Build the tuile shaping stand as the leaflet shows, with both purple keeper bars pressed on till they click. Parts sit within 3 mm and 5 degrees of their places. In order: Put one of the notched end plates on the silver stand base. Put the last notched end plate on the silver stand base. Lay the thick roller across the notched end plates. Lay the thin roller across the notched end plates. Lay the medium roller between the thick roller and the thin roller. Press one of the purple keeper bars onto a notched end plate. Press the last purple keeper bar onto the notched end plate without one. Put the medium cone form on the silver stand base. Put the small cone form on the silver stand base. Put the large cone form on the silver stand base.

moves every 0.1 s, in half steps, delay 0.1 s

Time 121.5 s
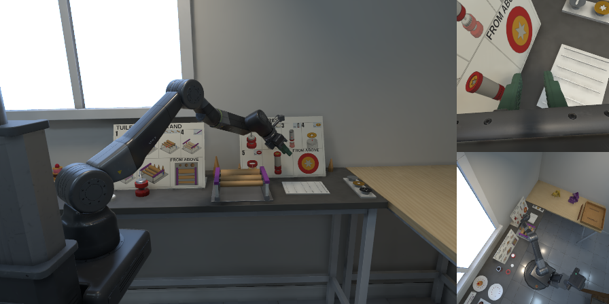C515 R572587569564571529542500409030e463513499

B509428500
B509426500
B509425500
B510425500
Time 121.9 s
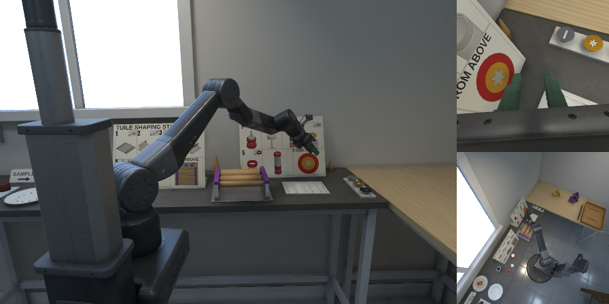C515 R603587569564571529541500409030e494513499

B510426500
B509427500
B508428500
B508430500
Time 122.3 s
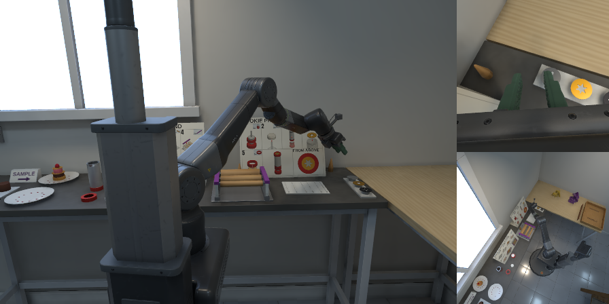C515 R639587569564571529541500409030e534512499

B509433500
B508436500
B507440499
B507444499
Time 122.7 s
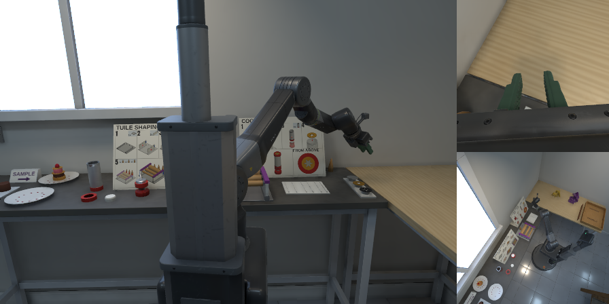C515 R667587569564572529541500409030e561512499

B507448500
R496498501 B506452501
B505458500
B504463500
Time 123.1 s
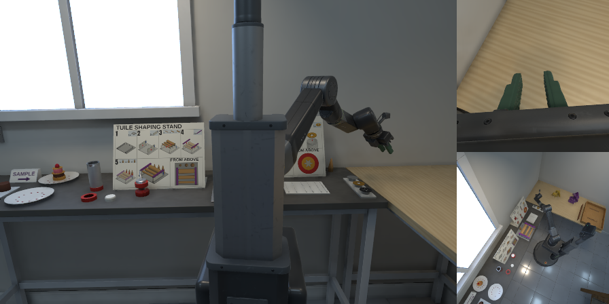C515 R688587569564572529541500409030e582512499

B504469500
B503475500
B503482499
B502488500
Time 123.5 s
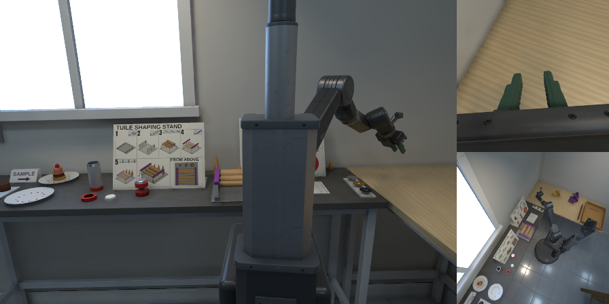C515 R698587569564571529541500409030e592512499

B501494500
hold
hold
hold
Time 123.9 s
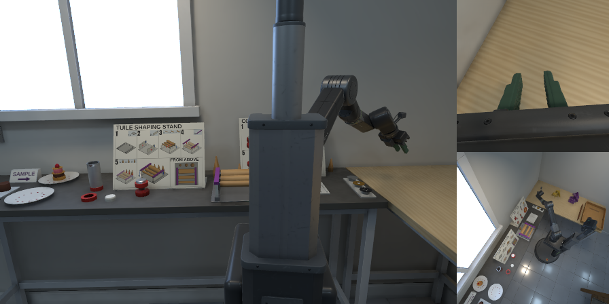C515 R700587569564571529541500409030e595512499

hold
R485504506496498497506
R468510514489494493500
R447516523484486488500
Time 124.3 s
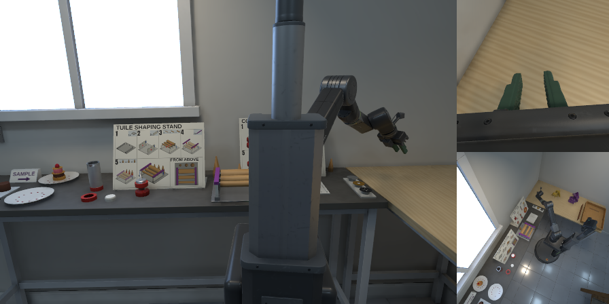C515 R698588570564571528542497409030e595512500

R435520525484480486500
R427526524488474487500
R426530520495470491500
R435530513503466496500
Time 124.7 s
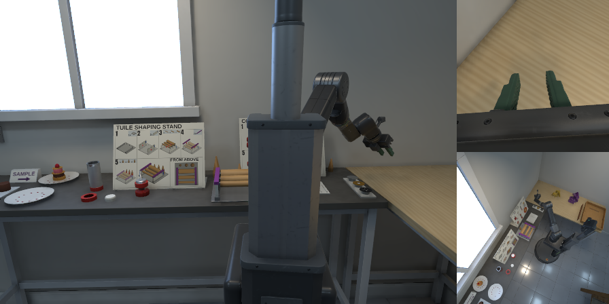C515 R685593576566568531555484418036e589510502

R446526505510464503500
R457522498515468506500
R467516496517470508500
R465516495515470510500
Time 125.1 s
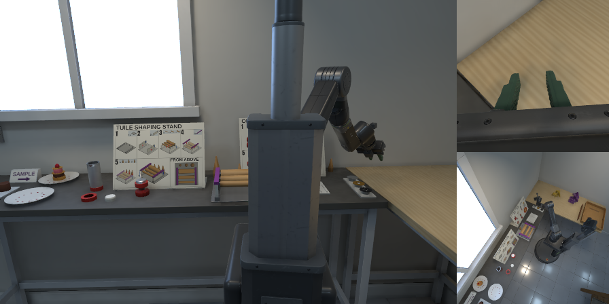C515 R674599577555566551573490433036e589505498

R463512495515468508500
R460510499513466508500
R458508504511464507500
R453510510507464505500
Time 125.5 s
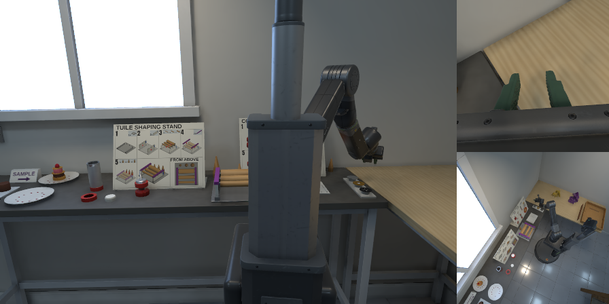C515 R667602578537563568587501451036e593504494

R446510517502462502500
R443508524496462501500
R445506528492464499500
R450502531490466497500
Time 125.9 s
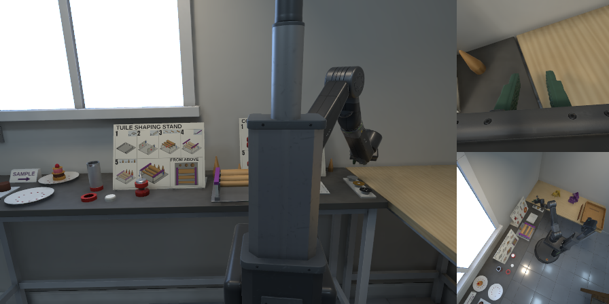C515 R655604582517564575597502476036e596506492

R450498537487466496500
R453492539487466496500
R455488542487466496500
R457484542488468498500
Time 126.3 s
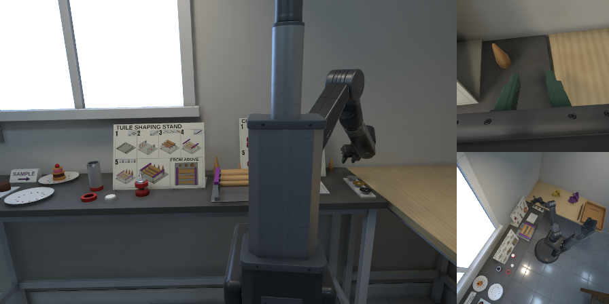C515 R645604590501571571600498501036e597508493

R459484540488468498500
R462482533488472500500
R464484529490476501500
R469490522492480501500
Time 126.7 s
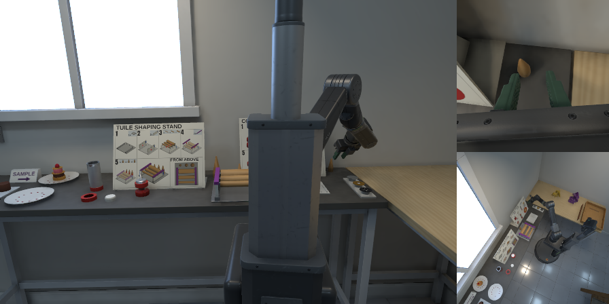C515 R637601598487577562597498522036e597511497

R474496518494486501500
R483498510498492502500
hold
hold
